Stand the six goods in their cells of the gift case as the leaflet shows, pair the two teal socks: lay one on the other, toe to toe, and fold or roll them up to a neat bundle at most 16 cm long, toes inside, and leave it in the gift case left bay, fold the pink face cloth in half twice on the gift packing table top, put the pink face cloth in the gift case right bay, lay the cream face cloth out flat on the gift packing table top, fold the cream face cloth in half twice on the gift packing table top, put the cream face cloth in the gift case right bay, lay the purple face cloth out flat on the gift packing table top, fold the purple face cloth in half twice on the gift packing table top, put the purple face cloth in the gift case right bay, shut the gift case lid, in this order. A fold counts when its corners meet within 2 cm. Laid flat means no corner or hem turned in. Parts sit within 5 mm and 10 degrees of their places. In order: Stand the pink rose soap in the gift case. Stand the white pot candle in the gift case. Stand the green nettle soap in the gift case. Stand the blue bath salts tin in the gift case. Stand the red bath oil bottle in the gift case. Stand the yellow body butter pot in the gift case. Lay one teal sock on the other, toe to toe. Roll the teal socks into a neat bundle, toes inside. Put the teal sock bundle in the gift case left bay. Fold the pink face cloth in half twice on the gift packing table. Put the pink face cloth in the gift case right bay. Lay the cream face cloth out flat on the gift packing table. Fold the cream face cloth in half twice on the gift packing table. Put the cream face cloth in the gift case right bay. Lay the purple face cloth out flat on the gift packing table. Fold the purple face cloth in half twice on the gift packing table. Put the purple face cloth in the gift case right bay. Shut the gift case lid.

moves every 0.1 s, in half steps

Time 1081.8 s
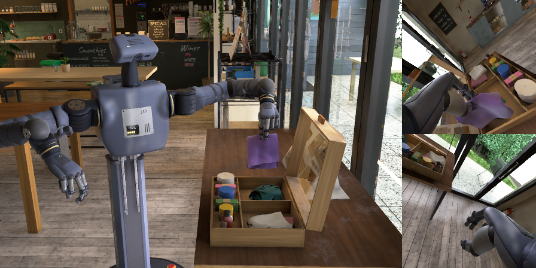C517 R406629519500600501589500454030t515524624i524569625m506569625r490540566l479539560e316599567 L561620632499598483504517598005t516470626i526451625m507448626r490457556l478458551e533591736

hold
hold
hold
hold
hold
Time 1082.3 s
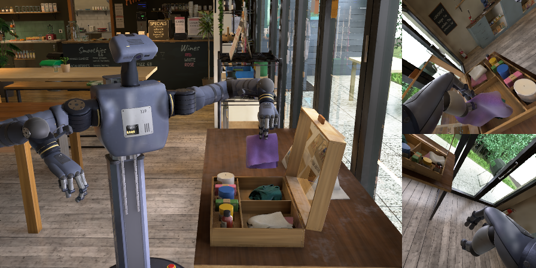C517 R405628519500600500589500454030t515524624i524569625m506569625r490540566l479539560e316599568 L561620633499598482504518598005t516470626i526451625m507448626r490457556l478458551e532591736

hold
hold
hold
hold
hold
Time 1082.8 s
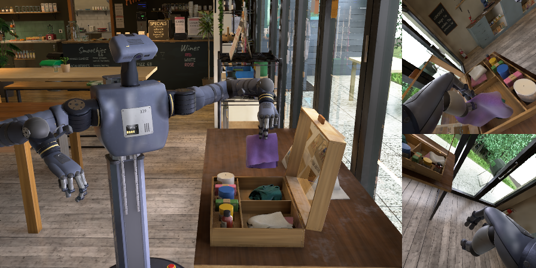C517 R405628519500600500589500454030t515524624i524569625m506569625r490540566l479539560e316599568 L561619633499598482504518598005t516470626i526451625m507448626r490457556l478458551e532591736

hold
hold
hold
hold
hold
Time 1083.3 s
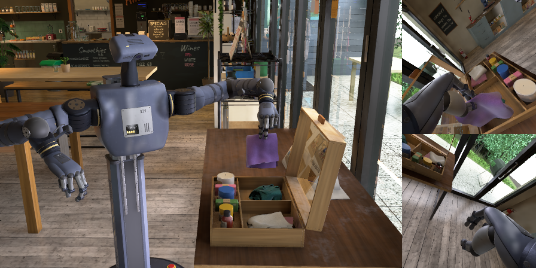C517 R405628520500600500589500454030t515524624i524569625m506569625r490540566l479539560e316599568 L561619633499598482504518598005t516470626i526451625m507448626r490457556l478458551e532591736

hold
hold
hold
hold
hold
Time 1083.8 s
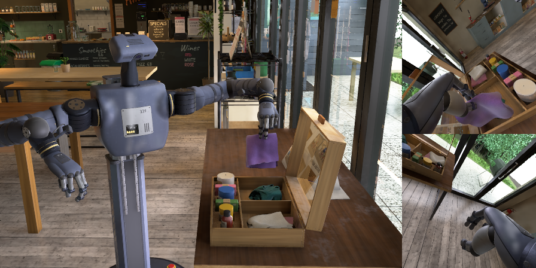C517 R405628520500600500589500454030t515524624i524569625m506569625r490540566l479539560e316599568 L561619633499598482504518598005t516470626i526451625m507448626r490457556l478458551e532591736

hold
hold
hold
hold
hold
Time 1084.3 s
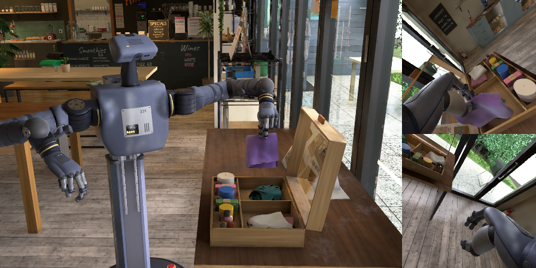C517 R405628520500600500589500454030t515524624i524569625m506569625r490540566l479539560e316599568 L560619633499598482504518598005t516470626i526451625m507448626r490457556l478458551e532591736

hold
L499500489
L499500475
L498502458503500500500
L496502442
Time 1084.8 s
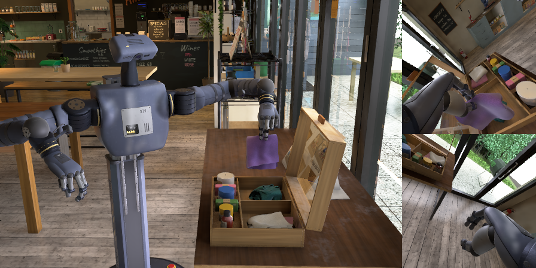C517 R405628520500600500589500454030t515524624i524569625m506569625r490540566l479539560e316599568 L560620628499599483504517598005t516470626i526451625m507448626r490457556l478458551e536590733

L497502427503500500500
L496502418504500498500
L496504415506500500500
L495504414
L495502414504500498500
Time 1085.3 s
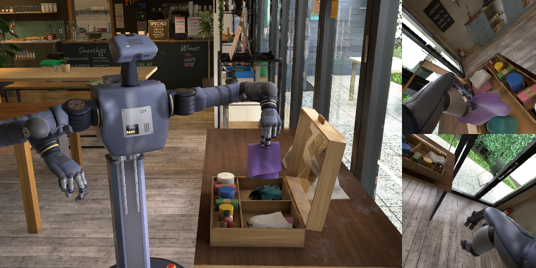C517 R405628520500600500589500454030t515524624i524569625m506569625r490540566l479539560e316598568 L559621607499599487504513599005t516470626i526451625m507448626r490457556l478458551e551591714

L496502415504500498500
L496502415504500498500
L496502415506498500500
L496502412506498500500e525504404
L496502412507500498500m499512494e518498406
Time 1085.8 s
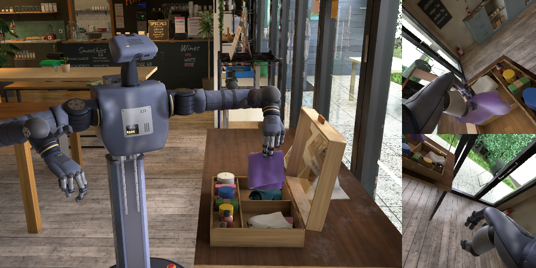C517 R405628520500600500589500454030t515524624i524569625m506569625r490540566l479539560e316598568 L558622583499600492504508600005t516470626i526451625m507448626r490457556l478458551e560594688

L496502415507500498500
L496504415507500498500
L497504414507500498500
L497502414507500498500
L496502415507500498500
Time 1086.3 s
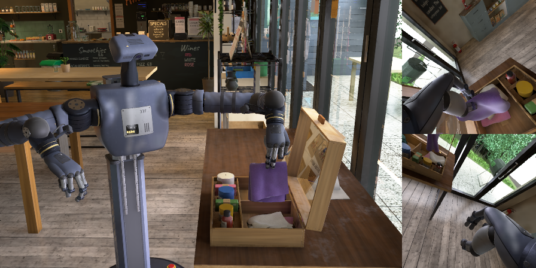C517 R405628520500600500589500454030t515524624i524569625m506569625r490540566l479539560e316598568 L557623560500600500504500600005t516470626i526451625m509449626r490457556l478458551e560593661

L496504415507500498500t501470490
L496506415507500498500
Re500502500 L496508415507500498500e464486405
L497514417506500500500e459484406
L498520422506500500500e452492413
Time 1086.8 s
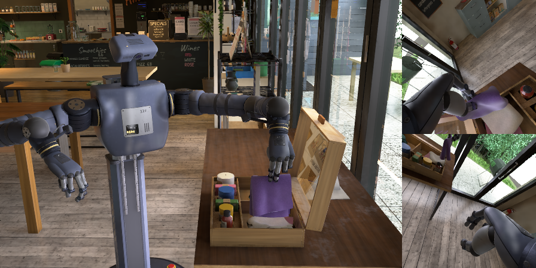C517 R405628520500600500589500454030t515524624i524569625m506569625r490540566l479539560e316598568 L556625537500600507504493600005t516470626i526452625m509450626r490457556l478458551e551591635

L498536452504500498500
L499546483504500498500
L503540500
L503526503
L500510503
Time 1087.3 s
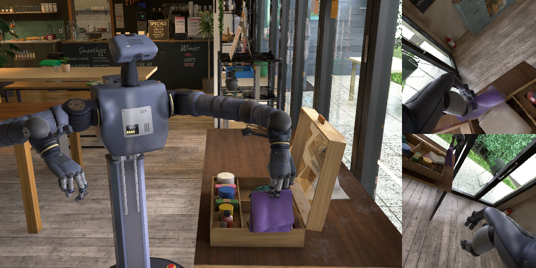C517 R405628520500600500589500454030t515524624i524569625m506569625r490540566l479539560e316599568 L556634531500599511504489599005t516470626i526452625m509450626r490457556l478458551e547594627

L499504501
hold
hold
hold
hold
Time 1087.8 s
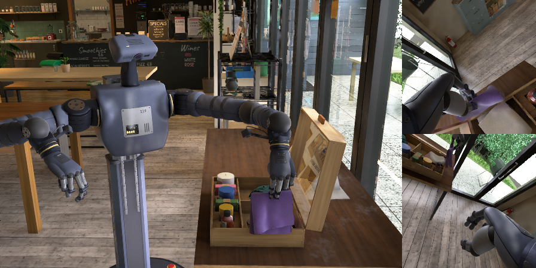C517 R405628520500600500589500454030t515524624i524569625m506569625r490540566l479539560e316599568 L556635531500599510504490599005t516470626i526452625m509450626r490457556l478458551e547594627

L500498500
hold
L500498500
hold
hold
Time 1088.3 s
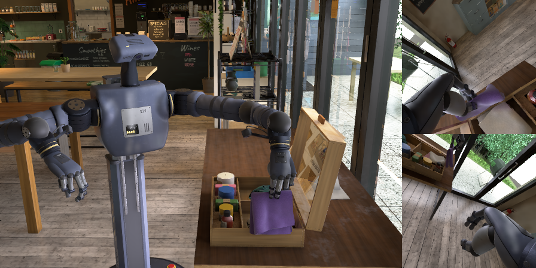C517 R405628520500600500589500454030t515524624i524569625m506569625r490540566l479539560e316599568 L556634531500599510504490599005t516470626i526452625m509450626r490457556l478458551e547594627

hold
L500500500
Lm497511494
hold
hold
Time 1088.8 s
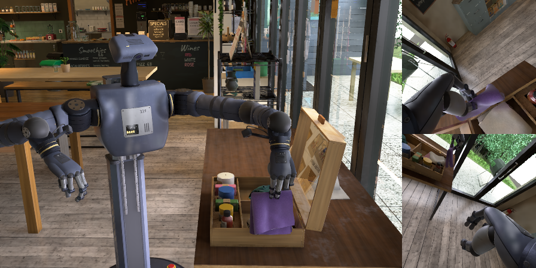C517 R405628520500600500589500454030t515524624i524569625m506569625r490540566l479539560e316599568 L556635531500599510504490599005t516470626i526452625m509450626r490457556l478458551e547594627

hold
hold
hold
hold
hold
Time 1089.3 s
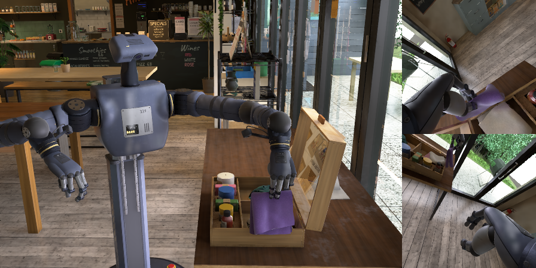C517 R405628520500600500589500454030t515524624i524569625m506569625r490540566l479539560e316599568 L556635531500599510504490599005t516470626i526452625m509450625r490457556l478458551e547594627

hold
hold
hold
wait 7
L500502503503500500500
L500504508506500500500
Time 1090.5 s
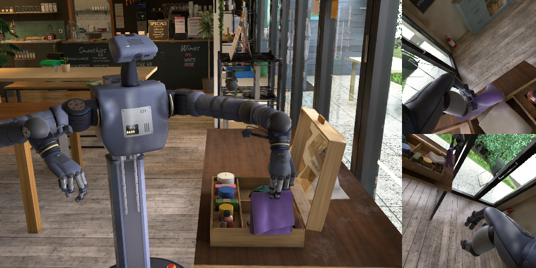C517 R405628520500600500589500454030t515524624i524569625m506569625r490540566l479539560e316599568 L556635531500599511504489599005t516470626i526452625m509450625r490457556l478458551e547594627

L501508511508500500500
L501512514511500499500
L499516518514500499500
L500518521514500499500
L500520527514500499500
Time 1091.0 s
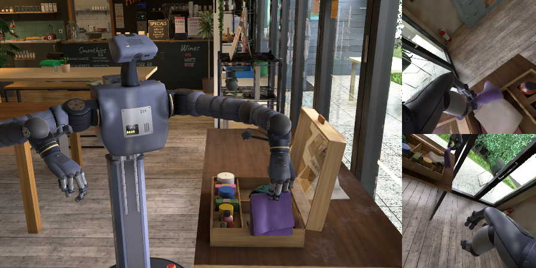C517 R405628520500600500589500454030t515524624i524569625m506569625r490540566l479539560e316599568 L556638535501598520504480598005t516471626i526452625m508450625r490457556l478458551e546594627

L501524531516500501500
L502526534516500501500
L503526535513500498500m497511495
L502524537506500500500
L500522538499500501500
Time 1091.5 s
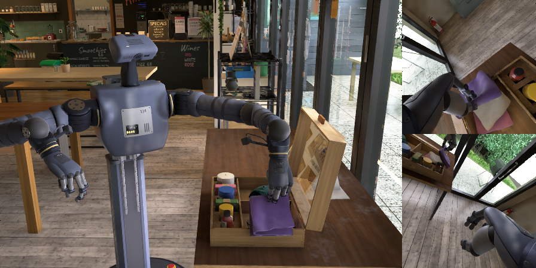C517 R405628519500600500589500454030t515524624i524569625m506569625r490540566l479539560e316599568 L557645545501595532504468595005t516471626i526452625m508451625r490457556l478458551e549596631

L502520534494500500500
L501516525492500500500t501468489
L499512518493500502500
L501506511
hold
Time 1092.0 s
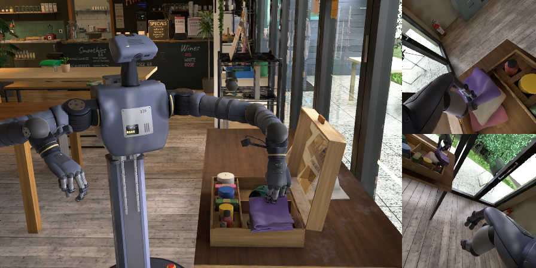C517 R405628520500600500589500454030t515524624i524569625m506569625r490540566l479539560e316599568 L557649551501596527504473596005t516471626i526452625m508451625r490457556l478458551e554600641

L499502501500500500500
hold
L500500500
hold
L500500503497500500500
L500502506494500500500
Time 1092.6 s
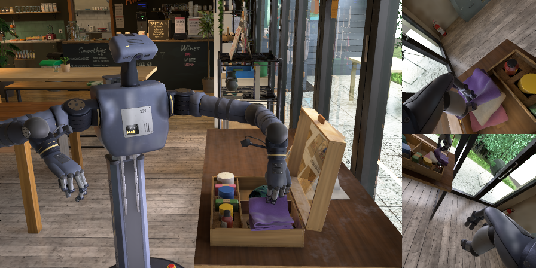C517 R405628519500600500589500454030t515524624i524569625m506569625r490540566l479539560e316599568 L557649551501597526504474597005t516471626i526452625m508451626r490457556l478458551e554600642

L502504510494500500500e508498521
L501506511492500500500
L501508514489500501500
L501510517489500501500
L502508518489500501500
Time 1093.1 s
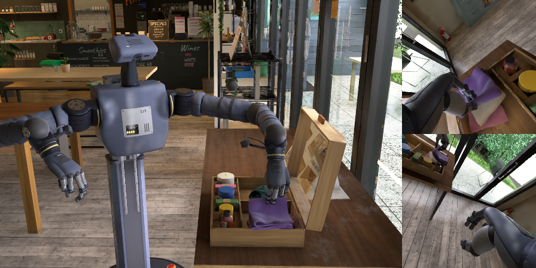C517 R405628520500600500589500454030t515524624i524569625m506569625r490540566l479539560e316599568 L557651554501598517504483598005t516471626i526452625m508450626r490457556l478458551e557601649

L499510518487500502500
L499510518486500501500
L501510517487500499500
L501508517489500501500
L499508516487500502500
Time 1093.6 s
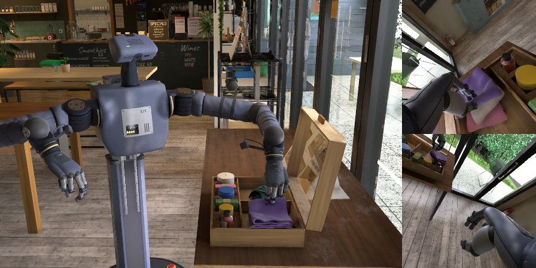C517 R405628520500600500589500454030t515524624i524569625m506569625r490540566l479539560e316599568 L557654559500600506504494600005t516470626i526451625m509450626r490457556l478458551e559604660

L501506514487500502500
L501506514486500501500
L501508514487500499500
L499508516489502501500
L499508516487502502500
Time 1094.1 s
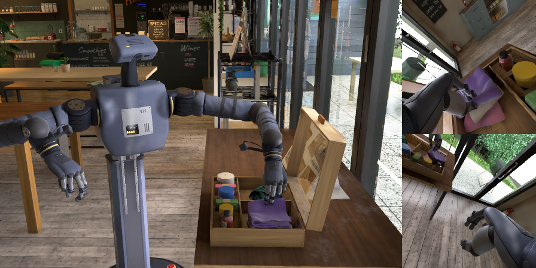C517 R405628520500600500589500454030t515524624i524569625m506569625r490540566l479539560e316599568 L557656562500600494504506600005t516470626i526451625m509449627r490457556l478458551e560605669

L502508515486500501500
L501508514486500501500
L501506514487500502500
L501506514489500501500m496513493
L499508516487500499500
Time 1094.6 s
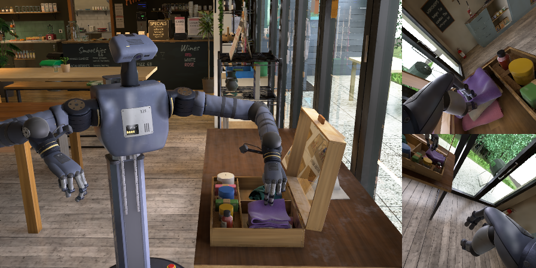C517 R405628520500600500589500454030t515524624i524569625m506569625r490540566l479539560e316599568 L558658566499598482504518598005t516469626i526451625m509449627r490457556l478458551e560606677

L501506514489500501500
L501504511492500500500
L499502507494500500500
L500504506496500502500
L500502503
